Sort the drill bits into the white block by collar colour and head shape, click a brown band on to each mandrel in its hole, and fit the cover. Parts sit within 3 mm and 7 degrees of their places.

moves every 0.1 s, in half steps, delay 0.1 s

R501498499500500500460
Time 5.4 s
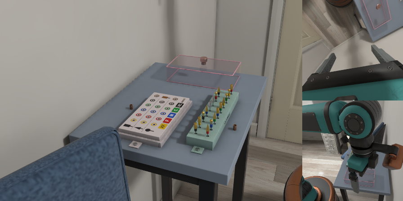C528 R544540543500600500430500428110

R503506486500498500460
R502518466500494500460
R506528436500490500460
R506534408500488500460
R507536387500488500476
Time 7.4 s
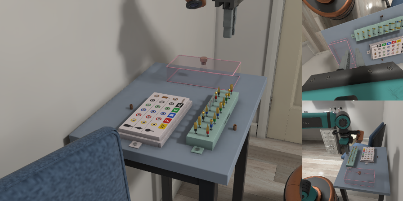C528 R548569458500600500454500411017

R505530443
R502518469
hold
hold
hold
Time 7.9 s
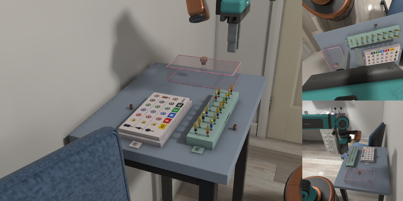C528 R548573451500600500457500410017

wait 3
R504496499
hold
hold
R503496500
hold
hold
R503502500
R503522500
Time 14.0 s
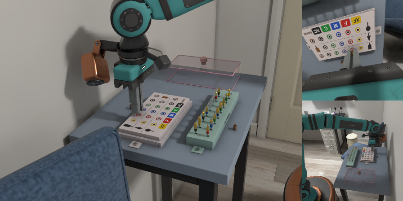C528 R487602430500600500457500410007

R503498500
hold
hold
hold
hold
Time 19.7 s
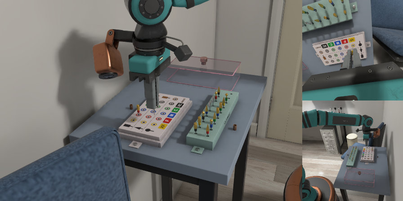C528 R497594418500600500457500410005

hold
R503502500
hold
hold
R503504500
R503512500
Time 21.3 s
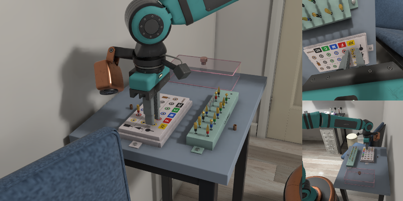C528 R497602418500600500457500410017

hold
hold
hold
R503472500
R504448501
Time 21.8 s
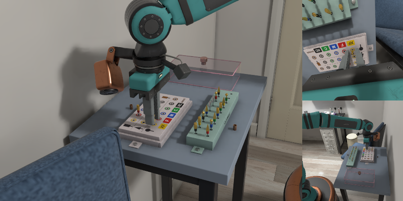C528 R497602418500600500457500410017

R519436513
R538444526
R568462547
R590478563
R607488574
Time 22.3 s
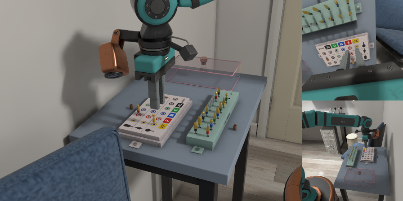C528 R501593421500600500457500410017

R613494579
R616496582
R617498581
R615498579
R608502575
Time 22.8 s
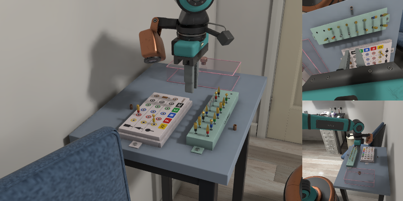C528 R523592437500600500457500410017

R587512560
R561526543
R534540525
R517546511
R507544504
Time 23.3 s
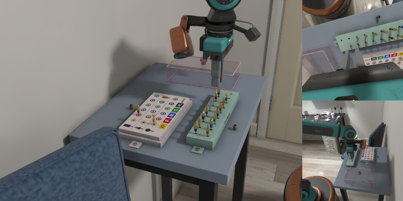C528 R539595449500600500457500410017

R503532500
R503518500
hold
R503500500
hold
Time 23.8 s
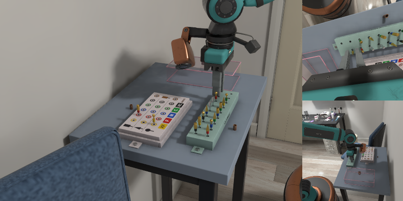C528 R540602449500600500457500410017

hold
R503498500500500500489
hold
hold
R503498500500500500497
R503492500
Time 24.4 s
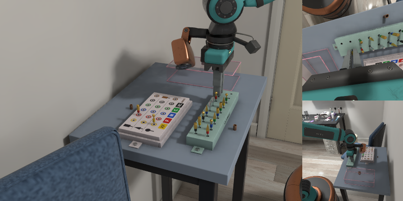C528 R540602449500600500457500410006

R501480499
R501460499499500501506
R503442500
R494434500
R477434497
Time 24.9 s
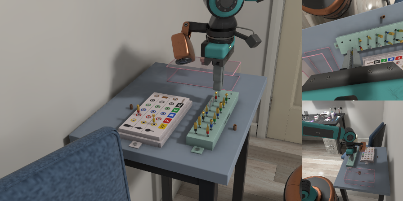C528 R540596449500600499457499410006

R449446495
R419464491
R395482490
R381492487
R377498486
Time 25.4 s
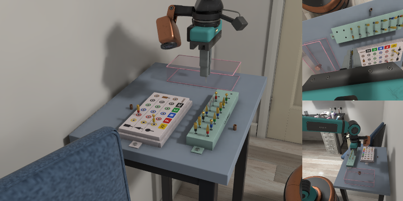C528 R529588448500600499457499410006

R380500486501500501500
R395512487
R421528490
R450542494
R475550497
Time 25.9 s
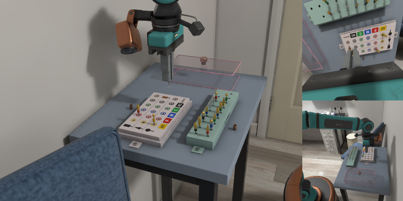C528 R504591445500600500457500410006

R492544500
hold
R503512500
hold
hold
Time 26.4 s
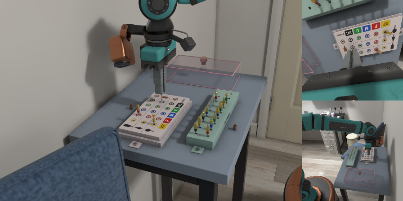C528 R502597445500600500457500410006

hold
R503504500
R503512500
R503520500
R503522500
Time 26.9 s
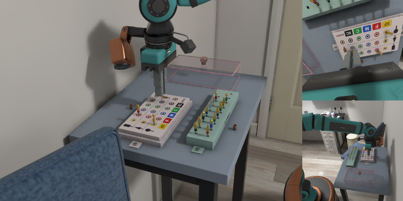C528 R502599445500600500457500410006

R503516500
R503508500500500500511
hold
hold
hold
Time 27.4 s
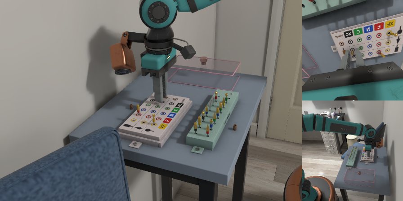C528 R502602445500600500457500410017

hold
hold
R501472499
R506448500
R523436497
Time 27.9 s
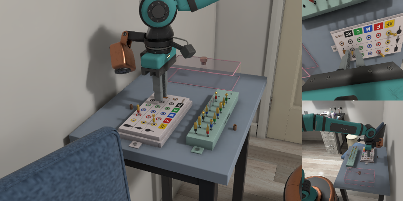C528 R502600445500600500457500410017

R548444494
R580462489
R607476487
R626488486
R634494486
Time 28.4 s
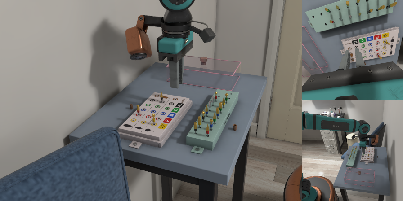C528 R518592443500600500457500410017

R634498486
R627502484
R603514489
R575526492
R544540495
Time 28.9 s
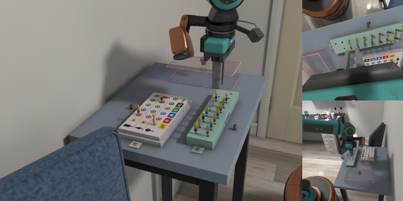C528 R540593441500600500457500410017

R520546497
R507542499
R504532499
R503518500
hold
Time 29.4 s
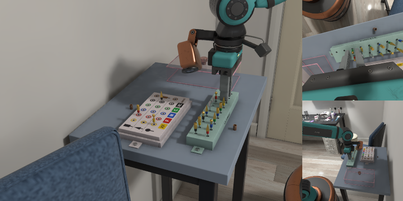C528 R543602440500600500457500410017

hold
hold
hold
R503498500500500500490
hold
hold
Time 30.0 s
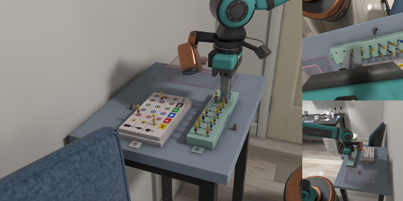C528 R543602440500600500457500410006

R501498499500500500497
hold
hold
R503492500499500501506
R503478500
R503460500
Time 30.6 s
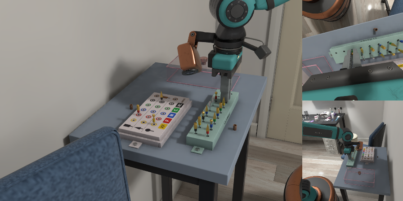C528 R543602440500600500457500410005

R503442500
R493434499
R477434497
R449448495
R419464491
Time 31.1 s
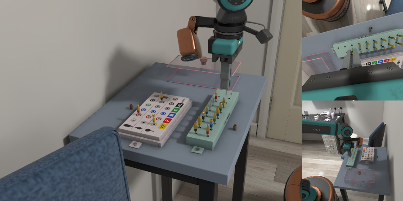C528 R542592440499600499457499410005

R394480489
R381490487
R377498486
R380502486
R397514488
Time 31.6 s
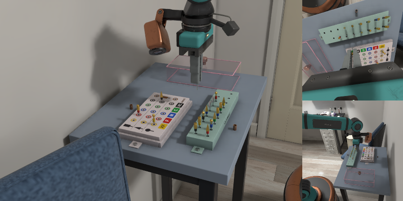C528 R521587438500600499457500410005

R421528492
R449542495
R475550497
R491544497
R500528500
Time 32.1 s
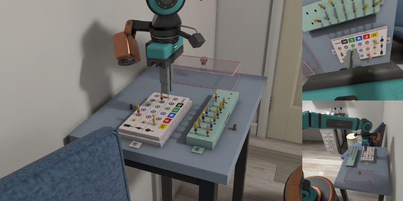C528 R505595436500600499457499410005

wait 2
R503498500
hold
R503498500
R503506500
R503512500
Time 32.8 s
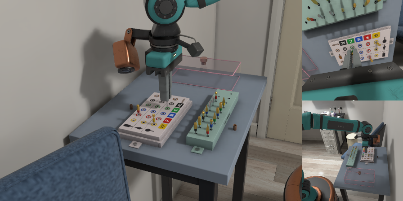C528 R505598436500600499457499410005

R503520500
R503522500
R503516500
R503508500500500500512
hold
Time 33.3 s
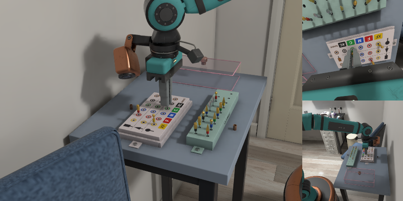C528 R505602436500600499457499410005

hold
hold
hold
hold
hold
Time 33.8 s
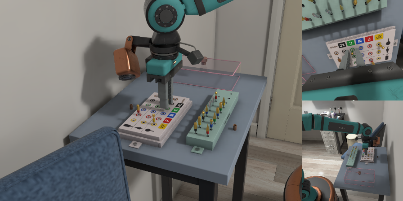C528 R505602436500600499457500410017

hold
R501472499
R504446501
R523436505
R548444511
R584464517
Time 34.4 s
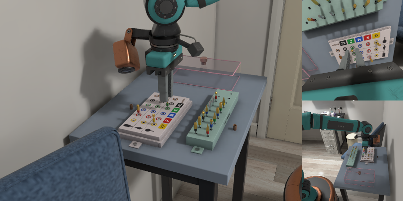C528 R506596436500600499457499410017

R615478523
R635490528
R636500530
R611512524
R578526517
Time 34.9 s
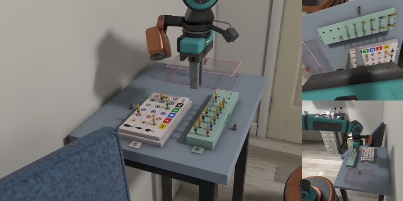C528 R527592441500600499457499410017

R544540509
R521548504
R508542500
R503532500
R503518500
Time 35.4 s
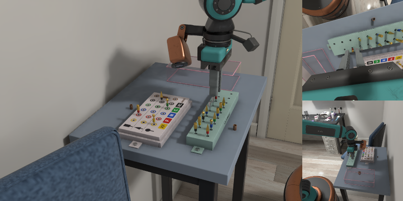C528 R537600443500600499457499410017

hold
hold
hold
hold
R501498499500500500489
hold
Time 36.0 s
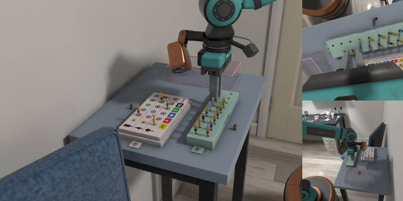C528 R537602443500600499457500410017

hold
R501498501501500501497
R501490501
R503478500
R503460500500500500506
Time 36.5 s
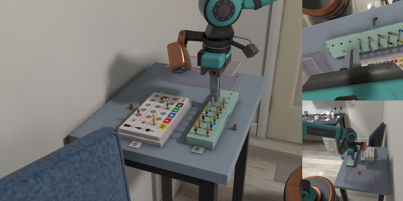C528 R537602443500600500457500410005

R503444500
R494434497
R480434489
R453446474
R423464458
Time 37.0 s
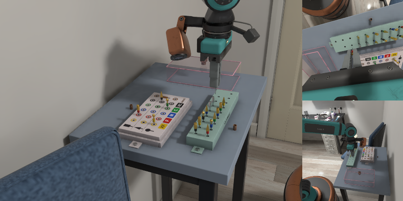C528 R536592443500600500457500410005

R395480445
R379490438
R375498434
R378502436
R395512445
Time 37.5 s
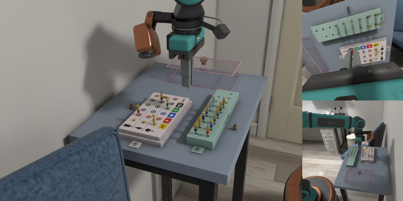C528 R516587432501600500457501410005

R420528459
R452542472
R477550486
R493544496
R500528500
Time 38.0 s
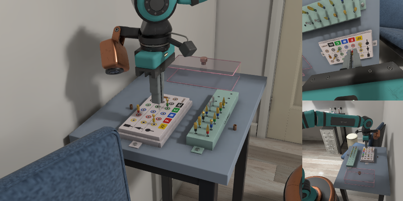C528 R500594424500600500457500410005

hold
hold
hold
hold
R503504500
R503512500
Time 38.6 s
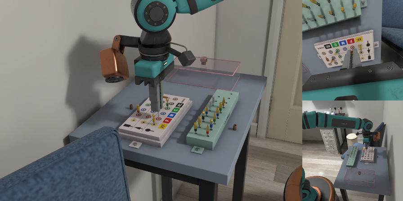C528 R499598424500600500457500410005

R503520500
R503524500
R503518500
R503508500500500500512
hold
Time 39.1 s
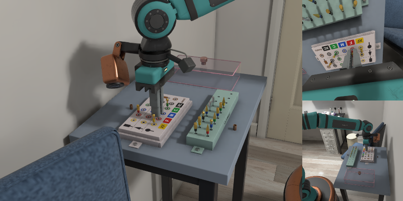C528 R500602424500600500457500410005

hold
hold
hold
hold
R501472499
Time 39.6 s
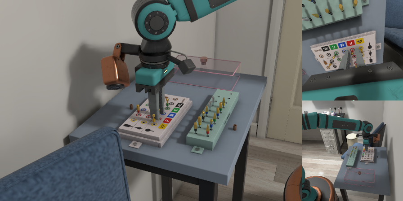C528 R500602424500600500457500410017

R506448500
R523436505
R547444512
R579462519
R606476526
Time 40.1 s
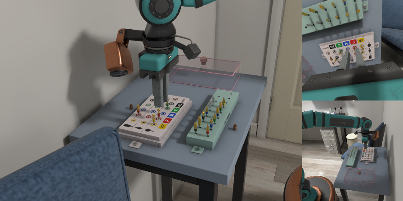C528 R504593425500600500457500410017

R626488531
R635494534
R635498534
R628502530
R602514524
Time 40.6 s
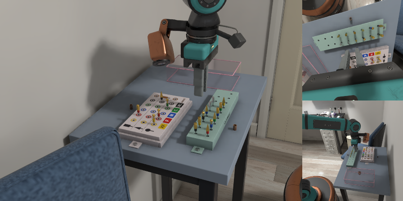C528 R531592432500600500457500410017

R574526516
R543540511
R521546504
R509542503
R504532501
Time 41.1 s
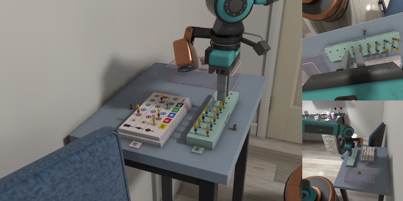C528 R540599434500600500457500410017

R503518500
R503508500
hold
hold
hold
R503498500500500500489
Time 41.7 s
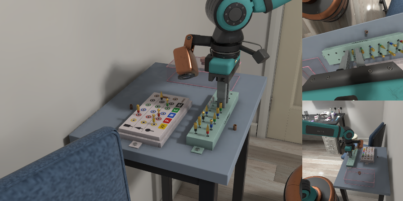C528 R540602434500600500457500410017

hold
hold
R503498500499500501497
R503496500
R503484500
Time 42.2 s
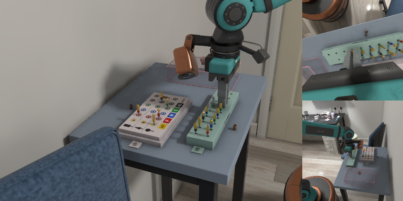C528 R540602434500600500457500410005

R500470500500500500506
R500450500
R500438500
R487434496
R467438490
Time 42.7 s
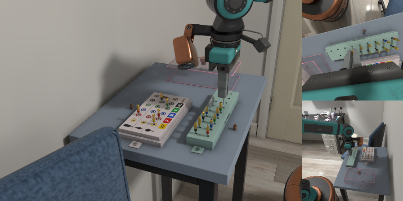C528 R540593434500600499457499410006

R435456481
R405472474
R384486467
R372494465
R368498463
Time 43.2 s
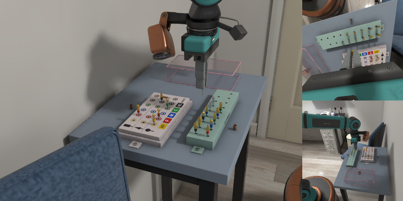C528 R524587430501600500457500410006

R368498463
R372500465
R381506467
R405522474
R432538481
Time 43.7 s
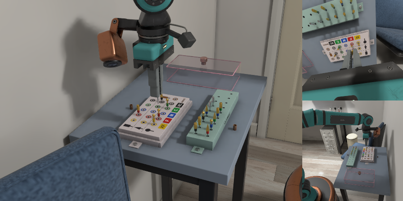C528 R497588423501600500457500410006

R463548489
R486550495
R497536497
hold
hold
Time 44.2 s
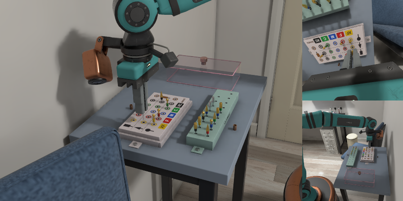C528 R491597421500600500457500410006

hold
hold
R504504501
R503512503
R503520503
R503522500
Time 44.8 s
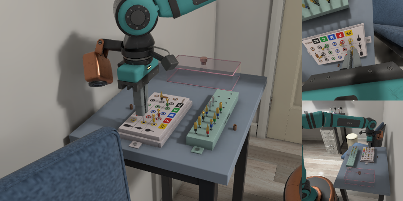C528 R491599421500600500457500410006

R503518500
R503510500501500501511
hold
hold
hold
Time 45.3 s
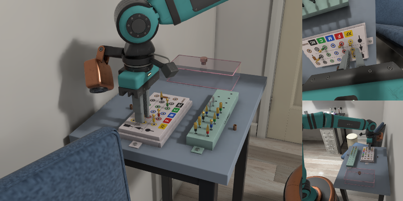C528 R491602421500600500457500410017

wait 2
R503470500
R506446500
R521434501
R542444505
R571462510
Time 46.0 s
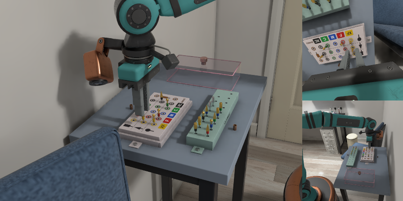C528 R491596421500600500457500410017

R595476514
R613488518
R622492518
R625496518
R625498518
